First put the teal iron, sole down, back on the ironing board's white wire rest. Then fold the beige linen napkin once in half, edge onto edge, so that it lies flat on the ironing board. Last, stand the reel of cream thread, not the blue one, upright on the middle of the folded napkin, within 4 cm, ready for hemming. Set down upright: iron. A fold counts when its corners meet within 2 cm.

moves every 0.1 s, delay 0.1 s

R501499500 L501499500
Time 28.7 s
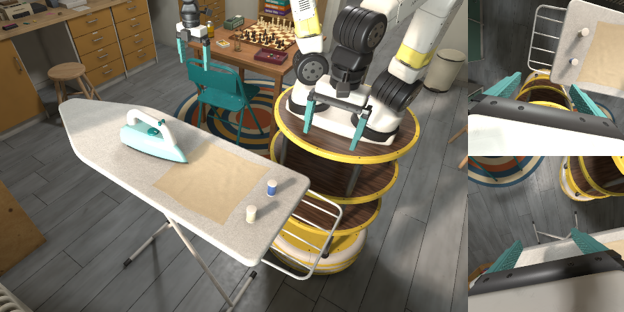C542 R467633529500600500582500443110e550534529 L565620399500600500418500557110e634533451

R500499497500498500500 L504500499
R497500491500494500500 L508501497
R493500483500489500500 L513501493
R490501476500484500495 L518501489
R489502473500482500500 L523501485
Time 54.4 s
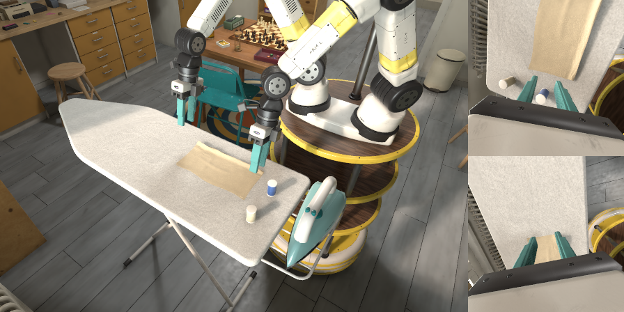C542 R460656467489598482553521582052e527545532 L523664414487597480553524582050e599543451

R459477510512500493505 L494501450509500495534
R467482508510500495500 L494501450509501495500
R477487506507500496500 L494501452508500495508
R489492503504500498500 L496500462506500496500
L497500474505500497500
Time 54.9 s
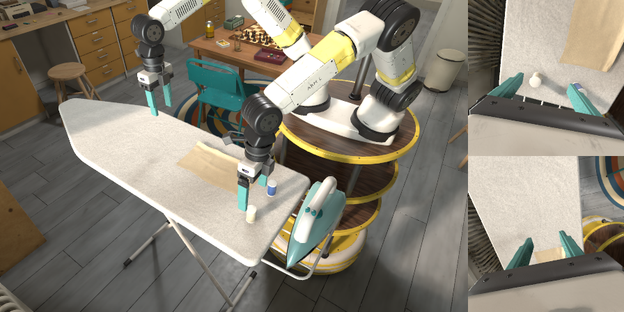C542 R442646471500600499555500584060e510557525 L518665387498600497554504584100e592558428

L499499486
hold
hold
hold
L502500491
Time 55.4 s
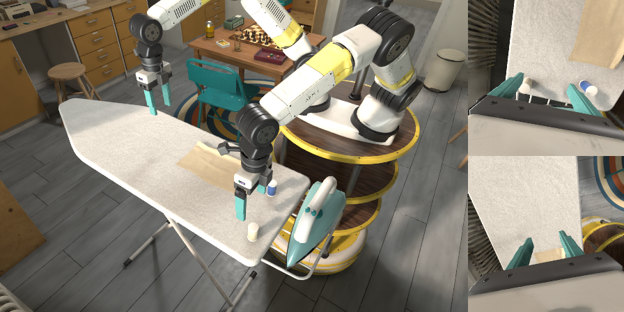C542 R442646471500600500555500584060e510557525 L517665382500600501555500584100e589564422

L503502480
L504506470
L504511466
L504523477
L502531493
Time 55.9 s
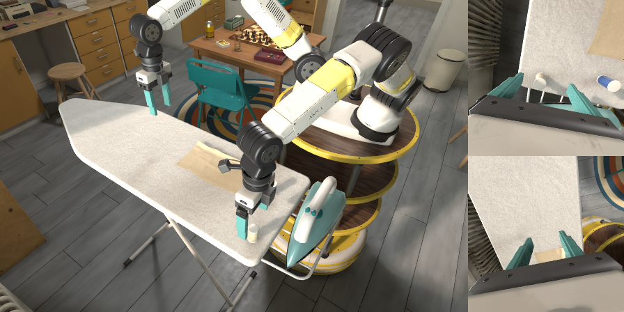C542 R442646471500600500555500584060e510557525 L518669368500600501554500584100e588571416

L501528500
L501519501
L501509501
hold
hold
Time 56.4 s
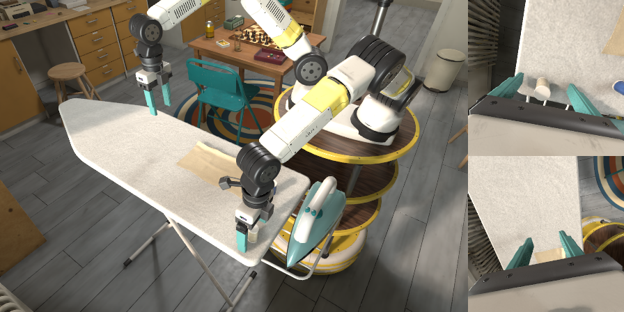C542 R442646471500600500555500584060e510557525 L518680368500600500554500584100e585576413

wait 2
L502499496
L502499492500500500460
L502500494500500500460
L501500499500500500460
hold
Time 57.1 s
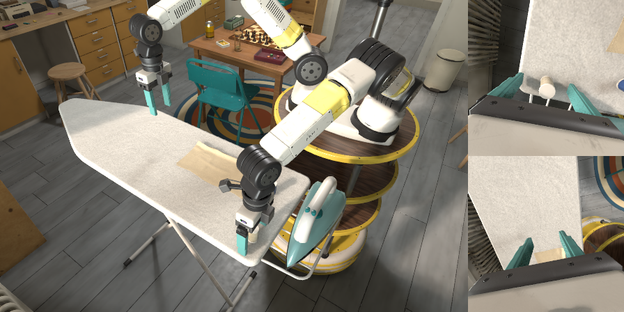C542 R442646471500600500555500584060e510557525 L518680365500600500554500584098e585578413

L502499500500500500460
L502499500500500500460
L501499500500500500461
hold
hold
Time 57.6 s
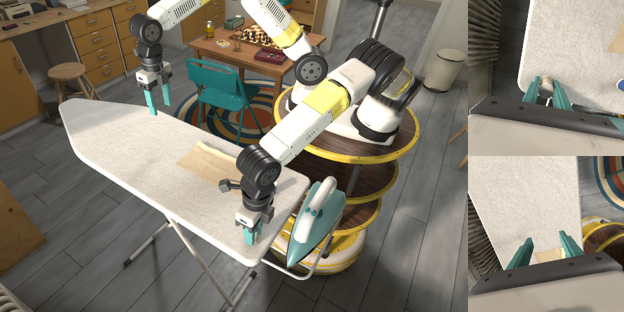C542 R442646471500600500555500584060e510557525 L518680365500600500554500584026e585578413

hold
L502498501
L502493501500500500495
L501486500
L501479500
L501474501
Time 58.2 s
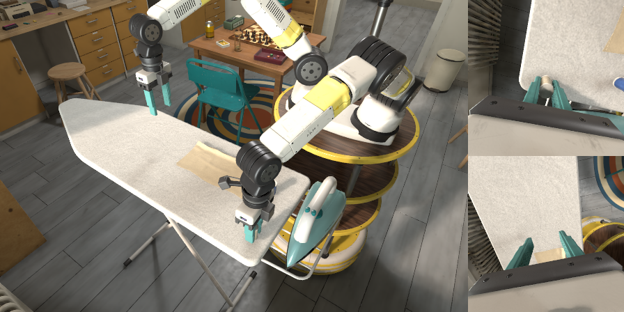C542 R442646471500600500555500584060e510557525 L518676365500600500554500584025e585577413

L501477501
L502484501
L502492500
hold
L501499500
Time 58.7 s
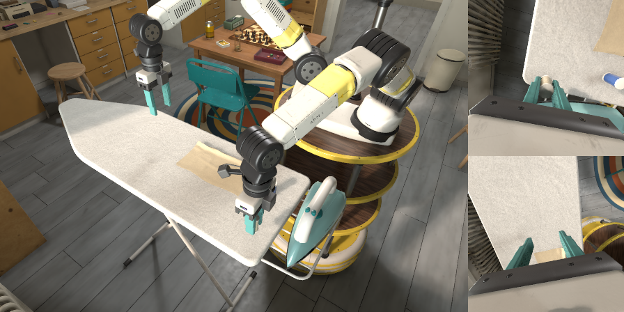C542 R442646471500600500555500584060e510557525 L518668365500600500555499584025e587573415

hold
L501499502
L498497511
L494494521
R501499501 L488495534
L485498545
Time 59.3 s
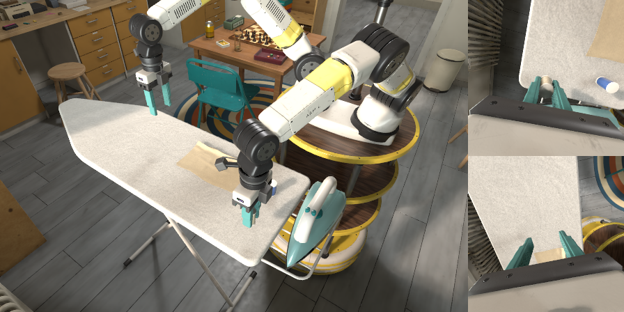C542 R442646471500600500555500584060e510557525 L516666372500600500554500584025e587571417

L483499549
L483499549
L482499549
L482499550
L483499550
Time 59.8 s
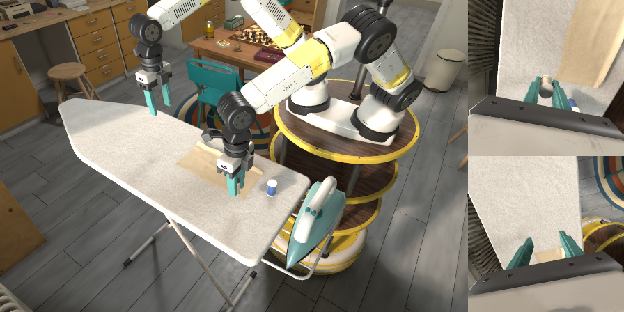C542 R442646471500600500555500584060e509557525 L507666396500600500554500584025e582565428

L483499550
L482499550
L482500549
L485508545
L488517537
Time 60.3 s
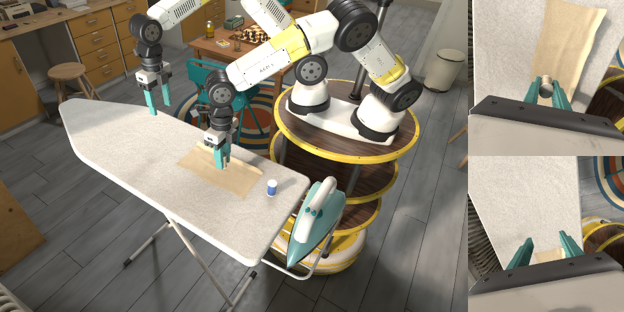C542 R442646471500600500555500584060e510557525 L495667426500600500554500584025e576563441

L493523522
L498525507
L501521500
L502514500500500501537
L502506500
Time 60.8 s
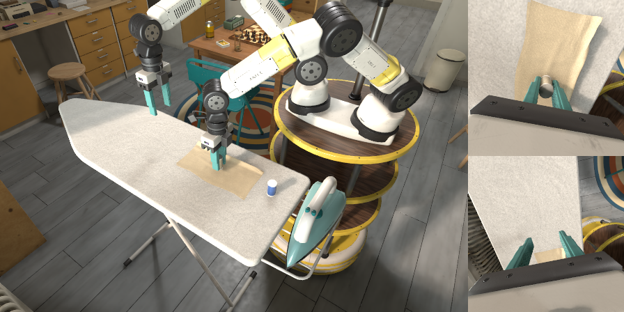C542 R442646471500600500555500584060e510557525 L493679434500600500554499584025e570568444

hold
hold
hold
hold
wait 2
L501488500
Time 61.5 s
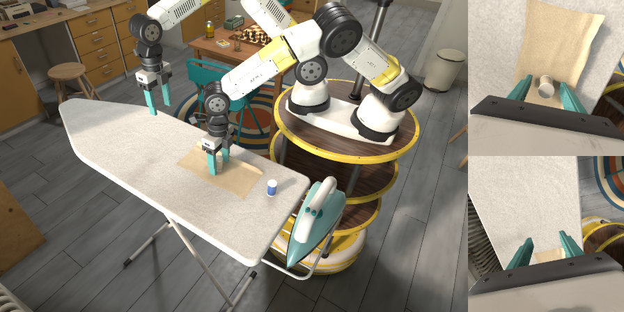C542 R442646471500600500555500584060e510557525 L493680434500600500554500584062e570568444

L501475500
L502462501e508488506
L504454500500500500509
L512451497
L522455493500500500522
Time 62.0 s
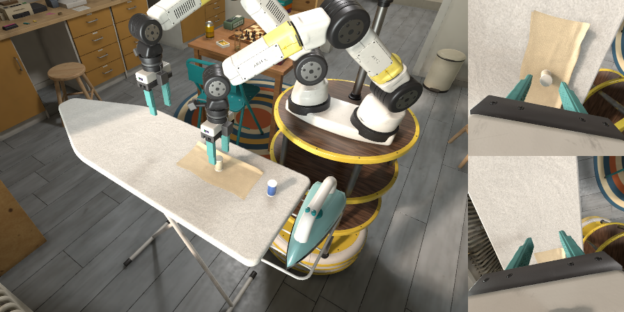C542 R442646471500600500555500584060e510557525 L493665434500600500554500584062e574562446

L531460491
L534465490500500499506
L529473492
L521482494
L511491497
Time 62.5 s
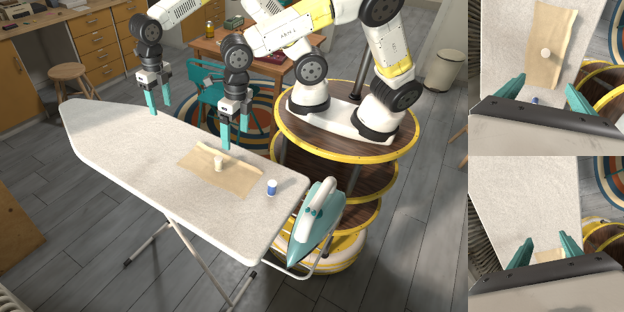C542 R442646471500600500555500584060e509557525 L506645429500600500554500584090e590549446

hold
hold
hold
L502499500
hold
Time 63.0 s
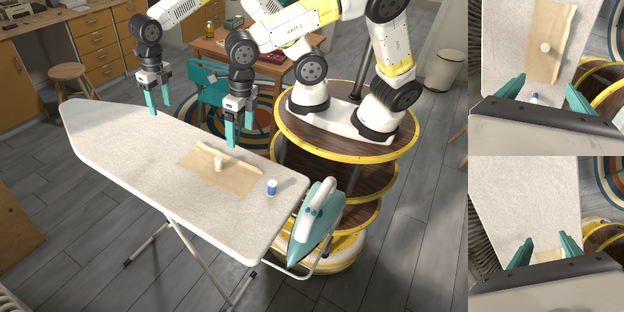C542 R442646471500600500555500584060e509557525 L510642428500600500554500584090e592548446

hold
hold
hold
hold
hold
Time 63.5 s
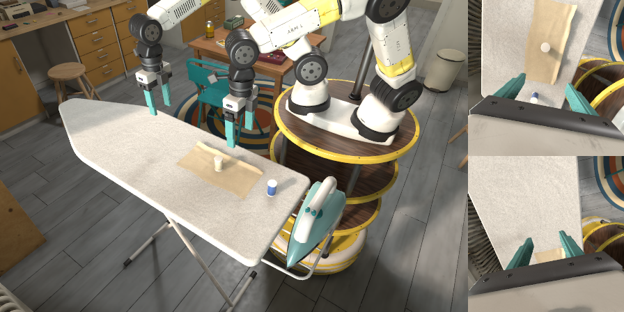C542 R442646471500600500555500584060e509557525 L510642428501600500554500584090e592548446

done
